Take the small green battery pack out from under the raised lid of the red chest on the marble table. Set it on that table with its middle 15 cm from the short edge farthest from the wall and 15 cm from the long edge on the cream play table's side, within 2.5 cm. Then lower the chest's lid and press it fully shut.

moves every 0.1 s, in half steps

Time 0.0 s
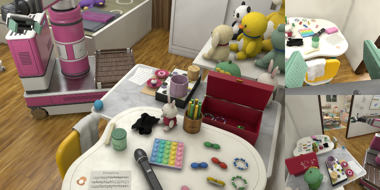C538 R379613509568507427434461436094e350612570

R502496502500500500480
R518500499502498500500
R548504493504494501500
R579508485508490501500
R600512480510486501500
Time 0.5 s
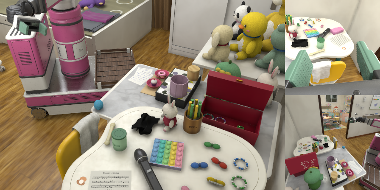C538 R391615506571510431438463431074e356612566

R610514477512486502500
R614516478514486502500
R616516480514486502500
R616518480512486504500
R614518480512488504500
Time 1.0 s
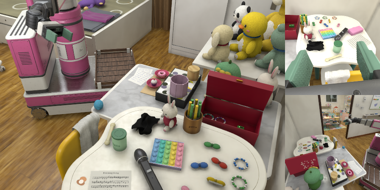C538 R420620500579519441447470420074e378613555

R614518478512488504500
R614518480512488504500
R614520480512488504500
R614520480512490504500
R614520480511490506500
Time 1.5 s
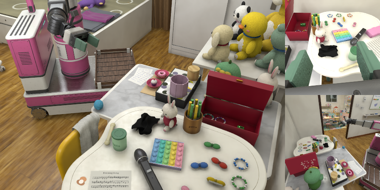C538 R450626494583527451456478413074e401614543

R614520480511490506500
R614520480509492505500
R612520481509492505500
R612522481509492505500
R612524481509494505500
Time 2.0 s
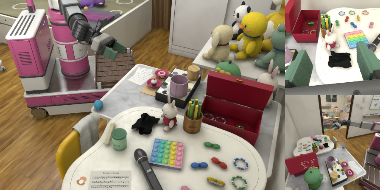C538 R480632488585535461464484408074e427616532

R612524481509494505500
R612524481509494505500
R612524481509496505500
R609526483509496507500
R609526485509496507500
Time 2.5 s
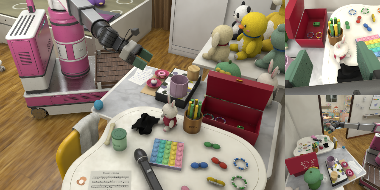C538 R509640482584543467468490406074e454619522

R611528483507496507500
R609528483507496505500
R609530485507498505500
R609532485507498507500
R609536487507498507500
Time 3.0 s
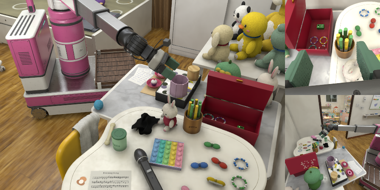C538 R538649477582550473471495404074e482624513

R609536487507498507500
R607536487507498507500
R607538489507500507500
R606542491505500507500
R606546493505500507500
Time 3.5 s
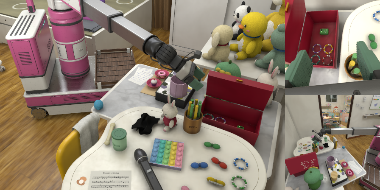C538 R567660474579557476472499404074e510631506

R604550494507498507500
R602552496507498507500
R599556498505500507500
R597560502505500507500
R590566505505500507500
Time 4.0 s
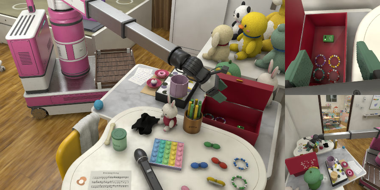C538 R593676473575563481473503404074e537642501

R587572510505498507500
R575576515505498507500
R562578521505498507500
R546568521505498507500
R530556518503498505500
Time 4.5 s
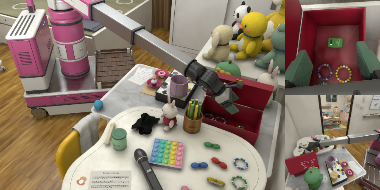C538 R610695476572568485474506404074e556658502

R516534514502498502500
R505512509
hold
hold
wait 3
R500492502
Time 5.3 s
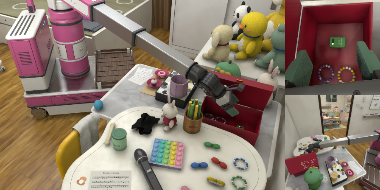C538 R611699478572568486474507404074e558662503

hold
hold
hold
R512518502505500495500
R524540503508502489500
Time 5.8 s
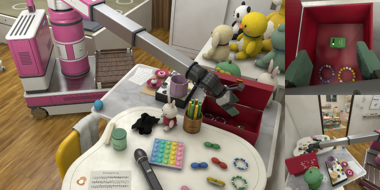C538 R611699478572568486474508404074e559664502

R534556503508502487500
R536562501506502489500
R539566497503500492500
R537568495
R535564493496498501500
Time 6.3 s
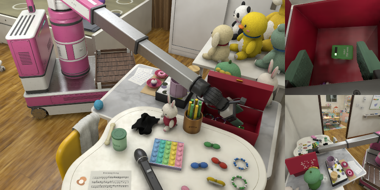C538 R621717478578562489475515404074e565682500

R529560492493498505500
R523554493491498509500
R519544493491498509500
R515530494491496509500
R509520495493496507500
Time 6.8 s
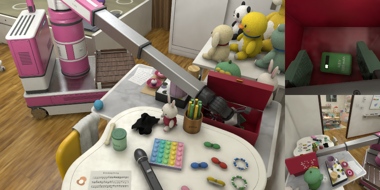C538 R627730475574566486476506403074e573693499

R504510499495498503500
hold
hold
hold
R500496502500500500460
R500496502500500500460
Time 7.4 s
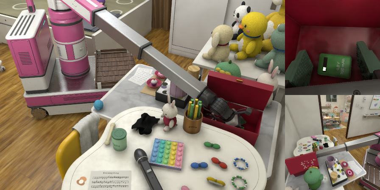C538 R628732475573567485477504403065e574694499

R500496502500500500460
R500498500500500500460
R500496500500500500490
R500496500500500500490
R500498502500500500490
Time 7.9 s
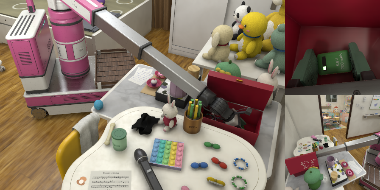C538 R628732475573567485477504403051e574694499

R500498502500500500490
R500496502500500500490
hold
R497488504502502498500
R491470505507504493500
R480448509510504489500
R470426512512504490500
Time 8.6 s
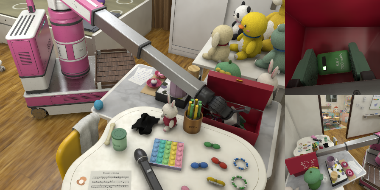C538 R625727476575564487475509404051e571690500

R464414513509502491500
R458412510507502497500
R456418508502500502500
R459420504495500507500
R464432501492498511500
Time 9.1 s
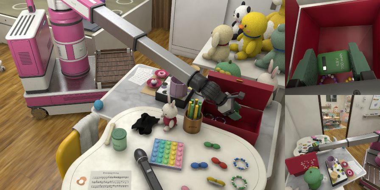C538 R615706478576564488474513404051e560671502

R470444498492498513500
R480460497492498511500
hold
R500494502
hold
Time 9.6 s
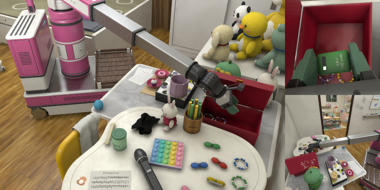C538 R610698478571569486475506403051e558662503

hold
hold
hold
R502496502
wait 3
R466494509500502500500
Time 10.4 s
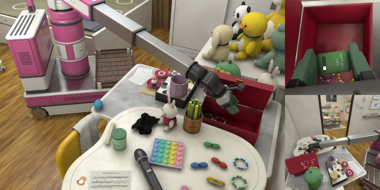C538 R610698478571568486475507404051e558662503

R433490517500504498500
R406486525498504498500
R401486530496504497500
R394486534496504497500
R396486538497504495500
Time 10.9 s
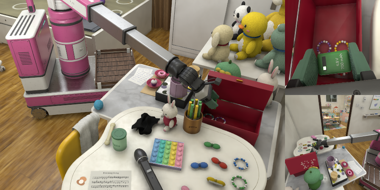C538 R585695485573566482471505404051e536660512

R397488540497502495500
R399490540494502497500
R397492540494504497500
R399492544497504495500
R399494544497504495500
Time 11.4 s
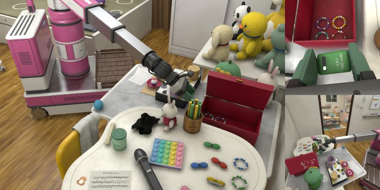C538 R558694496575563477469503405051e509660525

R399496544496504497500
R399498544494504497500
R401500547496504497500
R401504545496506497500
R401506547496506499500
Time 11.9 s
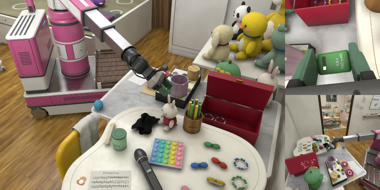C538 R532695508575560472464500407051e483661540

R401510547496506499500
R401512547496506499500
R402520547498506500500
R404524547500506500500
R405530543500508502500
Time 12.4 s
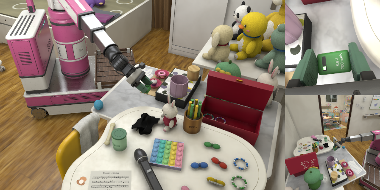C538 R506700520574559466459499409051e459665556

R409540546502508502500
R413550544501506504500
R417558541503506505500
R428568534505506505500
R439576530507506505500
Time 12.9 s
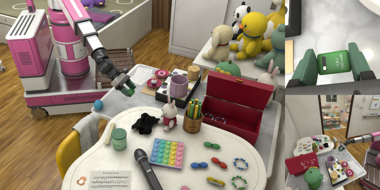C538 R485716530570562464454500411051e440676568

R458576524507504507500
R471570516507502507500
R482556510505502505500
R491544507506502503500
R495530503504500503500
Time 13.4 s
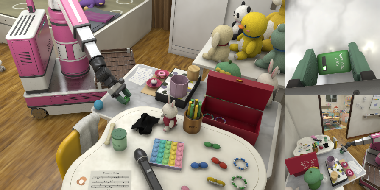C538 R479732534567566466452503412051e435689571

R498520502
hold
R502502502
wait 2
R502500500500500502515
hold
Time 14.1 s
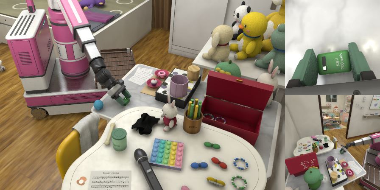C538 R479734534567566466452504412051e435691570

hold
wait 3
R500496502
hold
hold
hold
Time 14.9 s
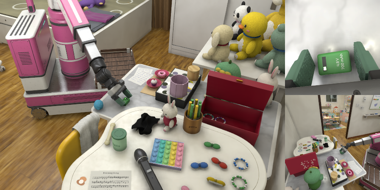C538 R479734534566567466452503412066e435691570

R504468501498500500500
R512436500494498497500
R527410498493496495500
R541398496493496495500
R555396496495496495500
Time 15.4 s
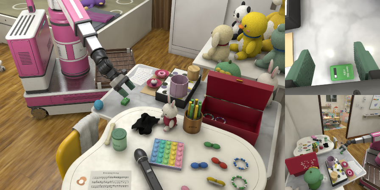C538 R485715533569563465454500411066e438678571

R567402497495494495500
R577408495497494495500
R584414494496494497500
R588420492498492498500
R592424493498492498500
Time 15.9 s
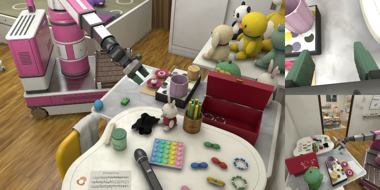C538 R506693531572561468460499409066e454659568

R594428491500494498500
R598432492500494498500
R598436490502496500500
R602440490502496500500
R602444490502496502500
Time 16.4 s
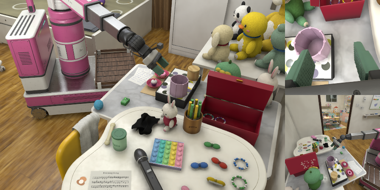C538 R532676528574561471463501407066e477645562

R604446490504496503500
R605450489504498503500
R607454487504500503500
R607458487503500505500
R609462485503500505500
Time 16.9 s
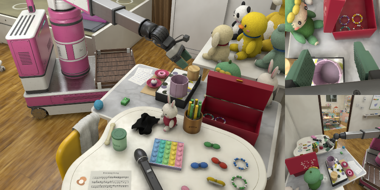C538 R560664525571565474464502407066e504633556

R609466485503500505500
R609468483505500505500
R612474481505502507500
R612480479503502507500
R612486479503504507500
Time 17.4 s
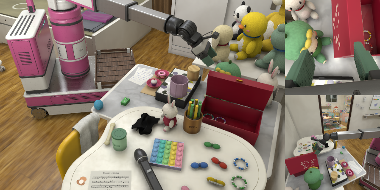C538 R589658519567570476463504407066e534625548

R612494477505504507500
R613504474505504507500
R609512471503502507500
R597522471503502507500
R585530472503502507500
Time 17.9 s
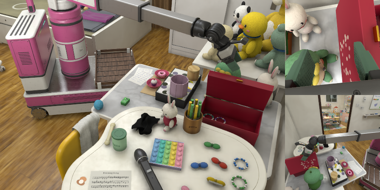C538 R616662511562575477460506409066e564625539

R566532477
R547528482502500502500
R523514491
R507504497
hold
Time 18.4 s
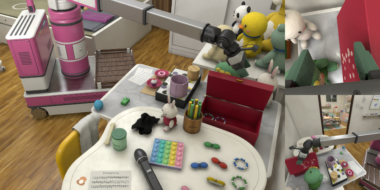C538 R625667508561576478459506409066e576630534

hold
hold
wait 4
R494500487
R486504474
R478510458
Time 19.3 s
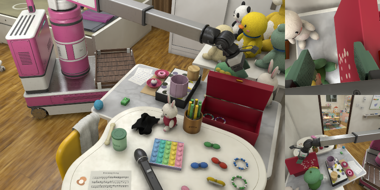C538 R623668505561576478459506409066e574631531

R474514452
R470522441
R469530435
R469540437
R470546441
